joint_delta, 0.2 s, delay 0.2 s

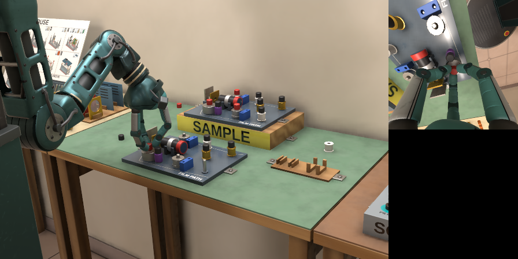R joints 5 -3 122 -35 -96 -129, 372 -86 52, 0 0 -100, -40 92 0, 11, tips 0 -13 152, 14 8 152, -10 6 153. Torso joints 695. Base. Camera -588 -613 480, 86 37 -35, 37 -93 -6

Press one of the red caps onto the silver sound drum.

R500498494501507504489t500510495i488492493m514492491 B500500500
